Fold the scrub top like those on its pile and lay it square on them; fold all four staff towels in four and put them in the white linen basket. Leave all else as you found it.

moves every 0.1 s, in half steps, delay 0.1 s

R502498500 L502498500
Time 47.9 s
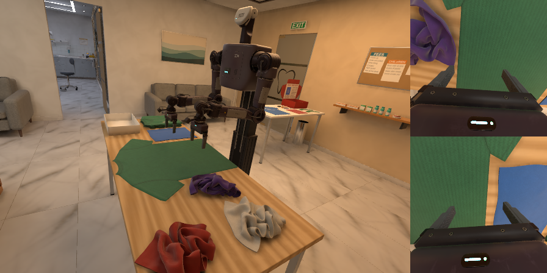C522 R448628590500600500442500581110e527570635 L501617511500600500441500581110e586571542

B500500496
B502498485
L502500502 B504497471
B505495457
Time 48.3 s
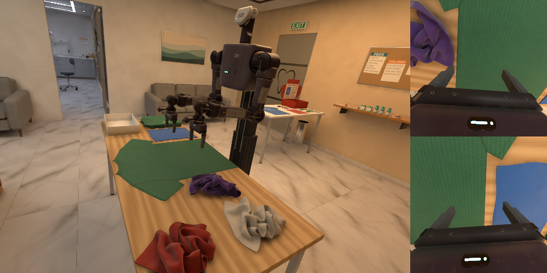C522 R448628595500600500445500584110e527570637 L497616514500600500445500584110e582571541

B506494446
R500500504 B507493437
B507492431
B507491428
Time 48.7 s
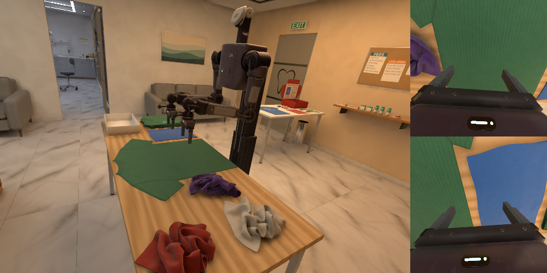C522 R445628619500600500462500592110e532570645 L478617530500600500461500592110e568571541

B508492428
B507493432
B506493438
B506494447
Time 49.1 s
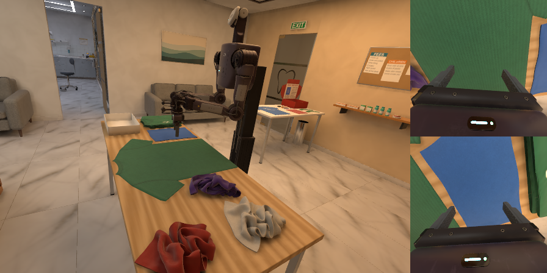C522 R448628646500600500482500598110e538570653 L462617552500600500481500598110e552571544

B505496458
B503497472
B501498487
hold
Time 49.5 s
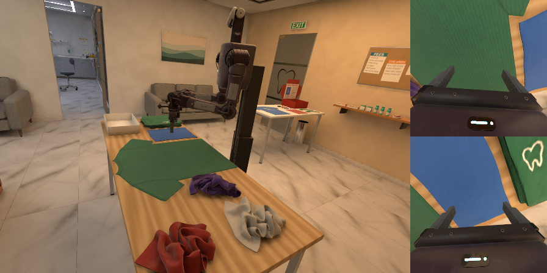C522 R450628657500600500491500600110e541570656 L456617563500600500491500600110e545571546

hold
hold
hold
hold
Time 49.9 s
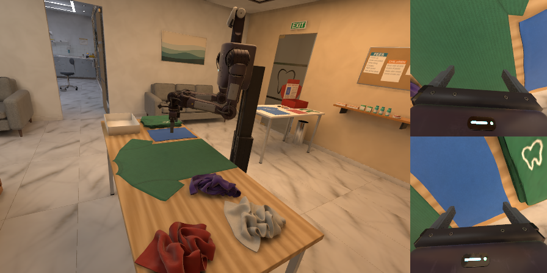C522 R451628657500600500491500600110e541570656 L457617562500600500490500600110e545571546

hold
hold
hold
R534494481500494500460 L463498511501502510460
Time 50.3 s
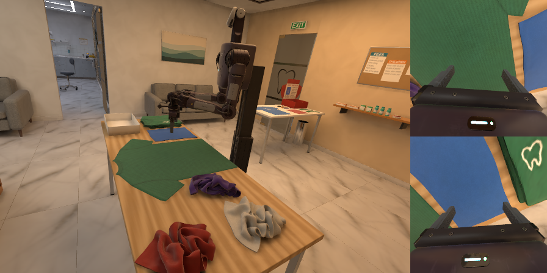C522 R451628657500600500491500600110e541570656 L456617562500600500490500600110e545571546

R565488462500486500460 L424498525500504520460
R576486455500484500460 L410498530498506524460
R574486455500484500500 L410498530498506524500
R576488455500484500500 L410498530500506524460
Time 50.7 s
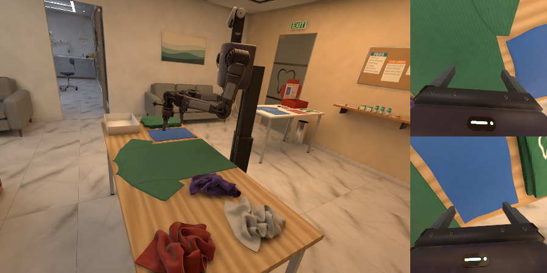C522 R465626648500600500479500598094e555568659 L438617568485599499494500600091e533569544

R576488457500484500460 L410498532500506524460
R575488457500484500470 L410498532500504524473
R574488455500484500500 L408498530500504524500
R574488455498484500500 L408498530500506524500
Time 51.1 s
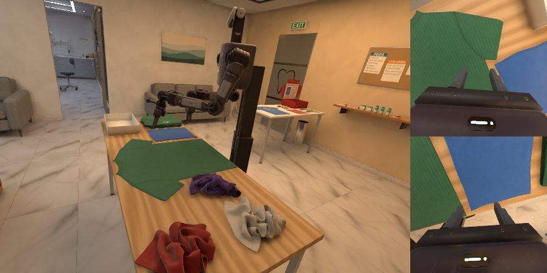C522 R482623638500600501467499595070e567563668 L418617575468595500498499600050e521566544

R574488455498484500500 L410496532500506524500
R576488455500484500500 L410496532500506526500
R574488455500484500500 L410498532500506526500
R574488455500484498500 L410498532500506524500
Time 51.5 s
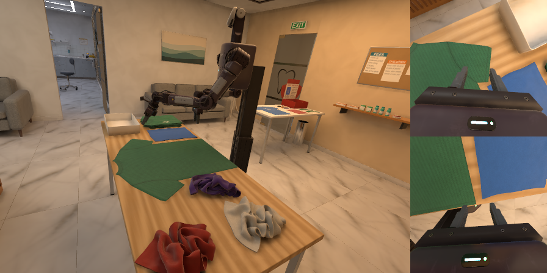C522 R498621629499600500456499590050e570557683 L398617582452588501502500600050e508559547

R569488458500484498500 L416496528500506522500
R544492474 L449496517501504514500
L484496505501502506500
hold
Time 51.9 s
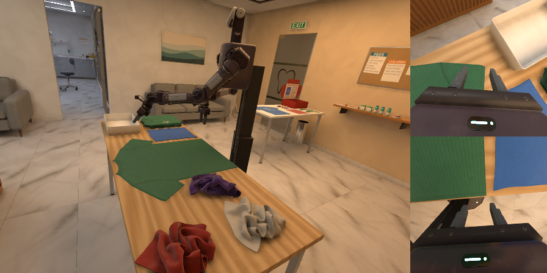C522 R507619623500600501450499587050e565555692 L386617586443582503505500600050e500553551

hold
hold
hold
hold
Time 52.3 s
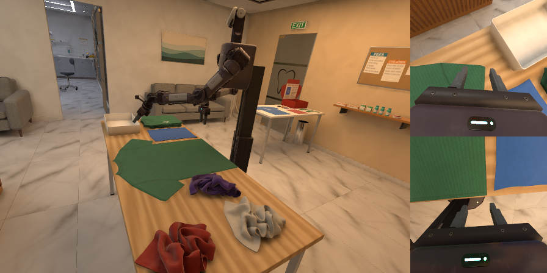C522 R507619623500600500450500587050e565555692 L386617586443582503505500600050e500553551

L504498500
hold
hold
hold
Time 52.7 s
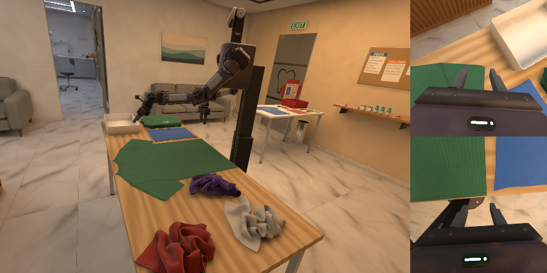C522 R507619623500600500450500587050e565555691 L386617586443582503505500600050e500554551

hold
R502502498 L502502498
R502514498e502516498 L502514498e496512500
R504530498e502534498 L502528498e496530500
R502542500e502542498 L502542498e496540500
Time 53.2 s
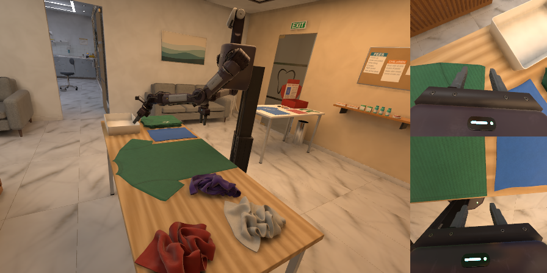C522 R507622623500600500450500587050e565557691 L386619586443582503505500600050e500554551

R502550500e502544496 L502550500e494538505
R502550498e502544496 L502548500e496538504
R502542498e502542496 L502538500e498540502
R502538498e502542498 L504536498e498538500
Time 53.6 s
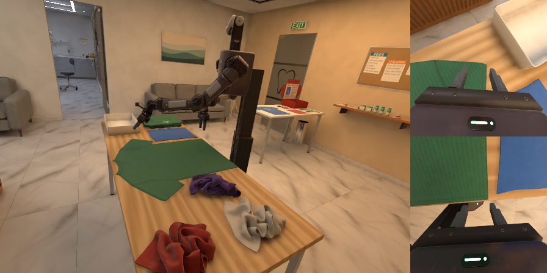C522 R507634623500600500450500587050e565568691 L386631586443582503505500600050e500566551

R504538498e502540498 L504538498e498538500
R502538500e502542498 L502538498e496538502
R502536500e502542498 L502536500e498540502
R502528498e502542498 L502528500e500540498
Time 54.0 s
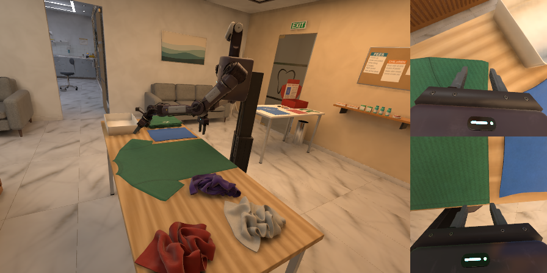C522 R507641623500600500450500587050e565575691 L386639586443582503505500600050e500572551

R502514498e502528498 L502514500e500526498
L502500498
hold
hold
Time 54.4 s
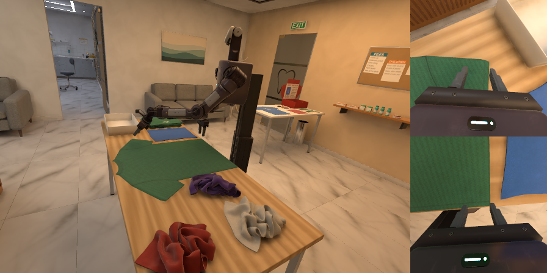C522 R507644623500600500450500587050e565580692 L386641586443582503505500600050e500579550

hold
R502524500 L492526499
R502544500 L482550500
R502546500498498500500 L484552499
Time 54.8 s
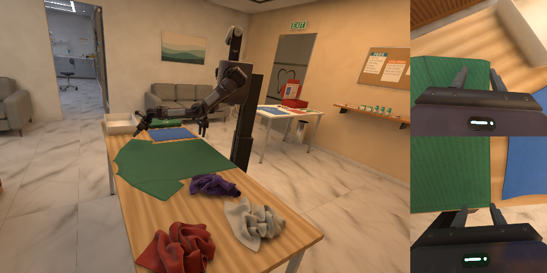C522 R508649623500600500450500587050e566581691 L384647586443582503505500600050e496575554

R500540500 L492542501
R504534500 L500534500
R504526498 L506524497
R502514498 Le478462522
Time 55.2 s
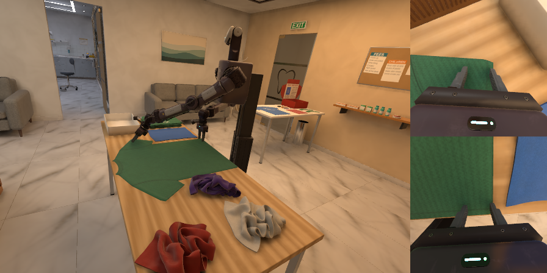C522 R507656623500600499449501586050e567581689 L382655586442582503505500600050e489564561

L510506495500498500500
L508506495
hold
hold
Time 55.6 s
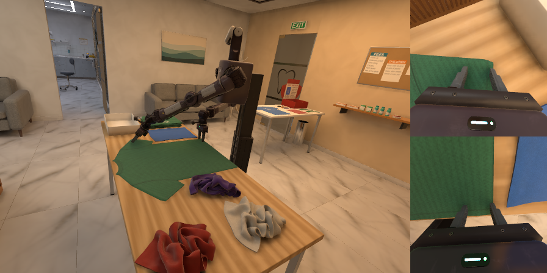C522 R507656623500600499449501586050e567581688 L382655586442581503505500600050e488562562

R502506500502500502492 L508504495500500498492
R502506498502500502490 L508504495500500498490
R504506496500500500490 L505504493500500498490
R505506493 L507504489e501504492
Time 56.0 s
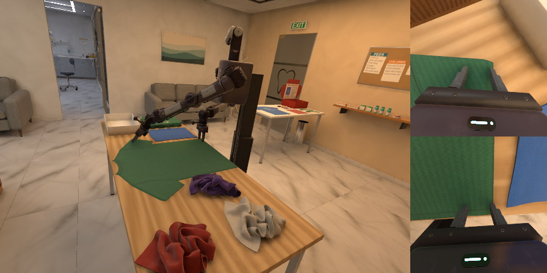C522 R507656623500600499449501586045e566582689 L382655586442581503505500600050e488563562

R507506493502500500490 L507504487e507514485
R507506493502500500490 L507504485e507516485
R508506495502500500490 L507504485e505512488
R508506495502500500490 L507504485500500498490
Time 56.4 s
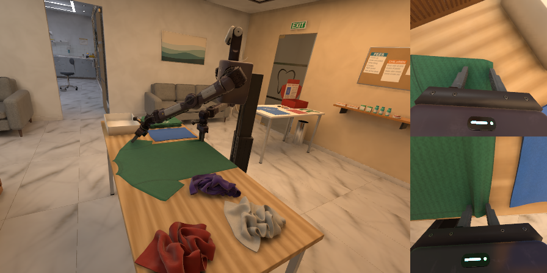C522 R508656621500600499449501586025e565582689 L382655585442581503505500600041e489565560

R508506495502500500490 L507504487500500498490
R507506493500500500490 L507504485498500498490
R507506493500500500493 L507504485498500500490
R507506493502500500495 L507504487500498500490
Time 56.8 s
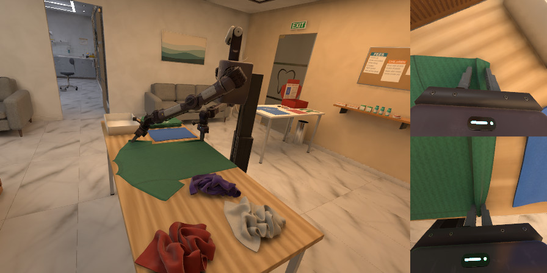C522 R509656620500600499449501586007e564582690 L382655583442582503505500600026e489566558

R507506493 L507504487500498498490
R507506493 L507504485500500498490
R507506493500500500500 L507504485500500498492
R507506493 L507504487500500498495
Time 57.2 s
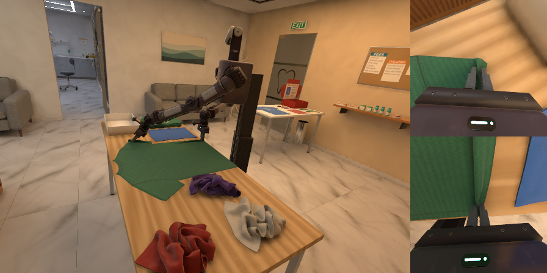C522 R510656619500600500449500586004e561583691 L382655581442581503505499600007e490568556

hold
hold
hold
R506496495 L509478489498492500500
R506486495 L513452487498488500500
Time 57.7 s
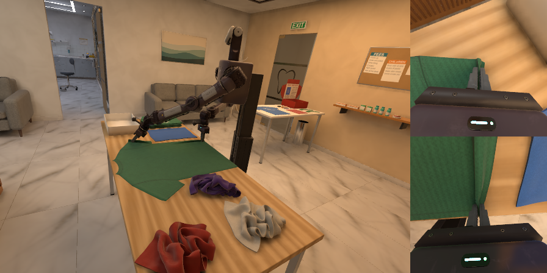C522 R510656618500600500449500586004e561583691 L382655581442582503504500600004e493571553

R505478493 L515436483500486500500
R507474493 L516430478500484500500
R507474491 L520432472500482500500
R507478489 L523436466500482500500
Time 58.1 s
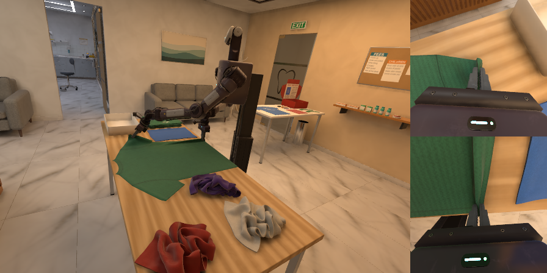C522 R511651617500600500449500586004e559583692 L385641577442582496493500600004e500579546

R509480485 L526442457500482500500
R511482483 L530446451500482500500
R512482481502500502500 L535450443502482500500
R514484479504500504500 L537454439506482501500
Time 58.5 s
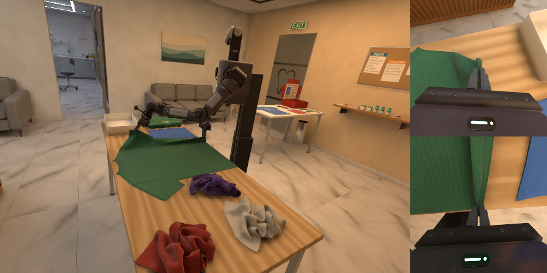C522 R513647614500600500449500586004e554584693 L391628567444582488479500598004e507583538

R514486479506500503500 L538462434508482503500
R514490479508500503500 L542470430508482503500
R514492477509500505500 L544478428510482503500
R516494476509500505500 L544486426510482503500
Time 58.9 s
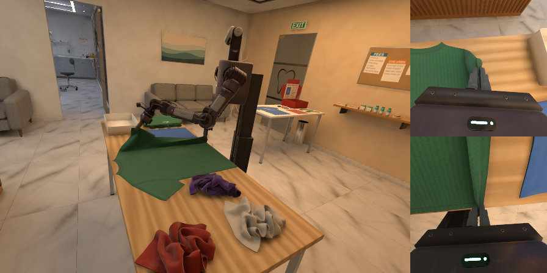C522 R515645609496600506449493586004e541586692 L399621552444581486467493594004e517588532

R516496478510500505500 L546492426508482503500
R516498478510500505500 L546496426510482505500
R514500479509500505500 L546502426510482505500
R514502479509500505500 L546510428509482505500
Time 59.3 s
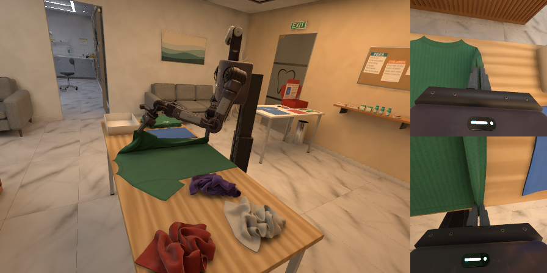C522 R518644605492599513450485585004e531589686 L409619536443581485455484588004e529592531

R514504479510500505500 L542518430509482505500
R514506481510500505500 L540526434509482505500
R513510483509500505500 L539534438509482507500
R513512483509500505500 L537540440509482507500
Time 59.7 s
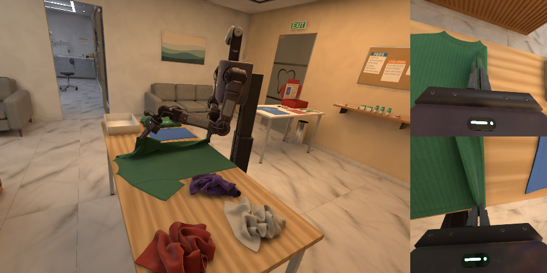C522 R520645601488597520451477584004e527591680 L417623522442580483445477581004e538594533

R511512485510500505500 L534544449509484507500
R509514489510500505500 L528548455509482507500
R507514491509500505500 L525550464509482507500
R505514493507500505500 L520546472507486505500
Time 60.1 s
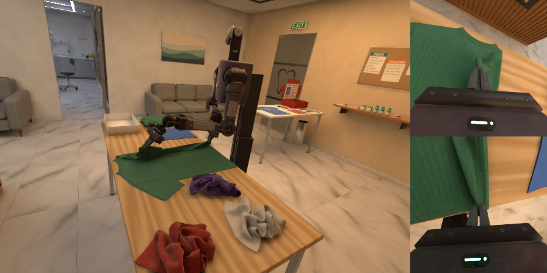C522 R522648597484595528452468582004e524593671 L424634509440578481436468570004e546595539

R506512495507500505500 L514542479505488506500e510500503
R504512498506500503500 L511542483505486508500e506500501
R504514498506500503500 L509550489505486508500
R504518500509500505500 L507556493507486507500
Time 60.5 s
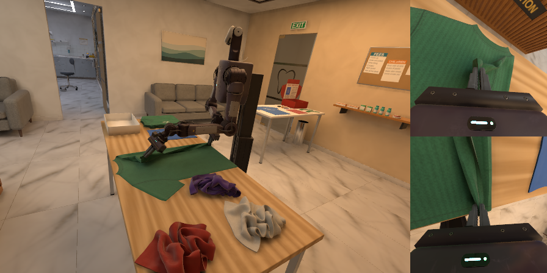C522 R523651595481593532453462580004e523593666 L427645504438575478431461561004e548595541

R502514500507500505500 L506546497505488506500
R502506502504500502500 L502520500
L502502502500498502500
L502498502
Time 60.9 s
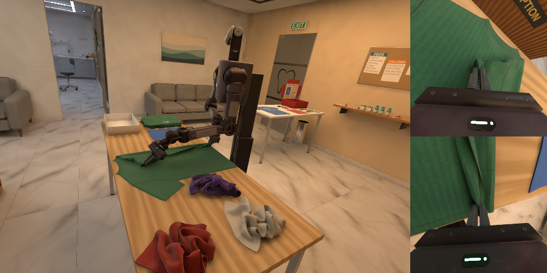C522 R523654595478591536454458578004e522594664 L427653503437574476428458556004e547595542

hold
hold
hold
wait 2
R500500504500500500518 L499496506500500500518
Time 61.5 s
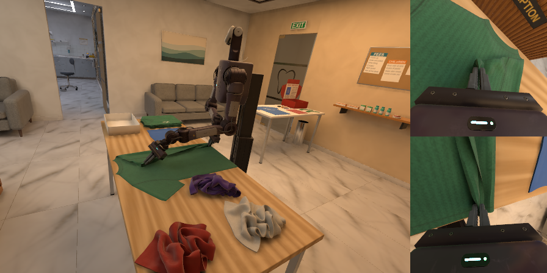C522 R523654595479591537454458578004e522594664 L428653503437574476428457555004e547596542

R499500508 L497496508
R497498508 L497496510
L499496508
R500498504 L499496506
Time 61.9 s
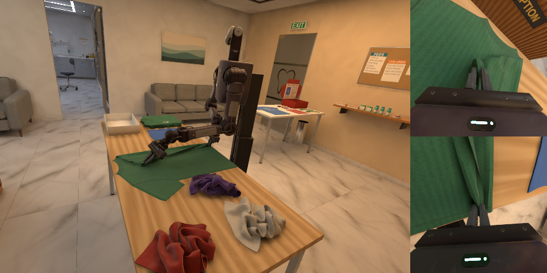C522 R523653596479591537454458578007e522594665 L427652505437574476428457555017e547596543

R500498504 L499496506
hold
R502498502498500500508 L502496502500500500508
R506498495496500498500 L508496497
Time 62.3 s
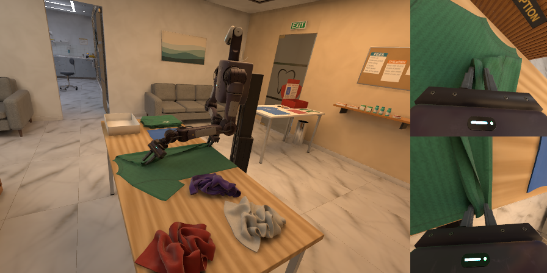C522 R523653596479591536454458578030e522593665 L426652505437574476428457555030e547596543

R509496487492500497500 L515496491
R514494477491500495500 L524494482
R516492473491500495500 L530490473
R513492471490500495500 L534490471
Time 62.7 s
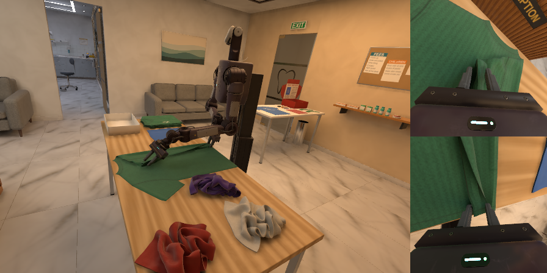C522 R525652592482593531453464580030e524594664 L431651502437574476428457555030e550595543

R510490473488500495520 L536488473500502498520
R502482478483500493500 L534478477499506488500
R492474481477498492500 L532468479496512478500
R478466480473498494500 L532452481496514474500
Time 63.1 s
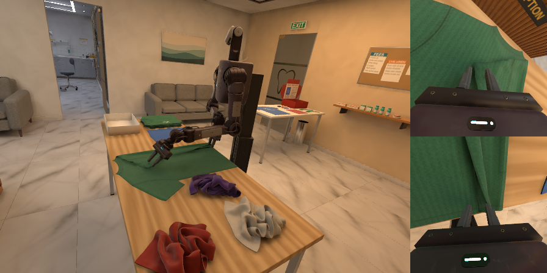C522 R525648586487597519451477584046e526594666 L438646496443579478428464559030e554595540

R468456475471500495500 L535440483496516472500
R461446469471500493500 L537428483496516472500
R459446471473498492500 L535426483496514476500
R474466484 L523452490499508484500
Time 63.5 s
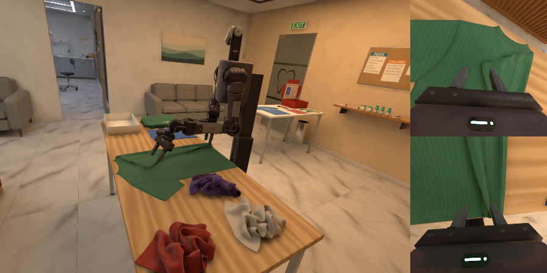C522 R517638580492600498449498586050e532594670 L446632492457588481430480568050e550595540

R492488497496500500500 L508482499
hold
hold
R502500502
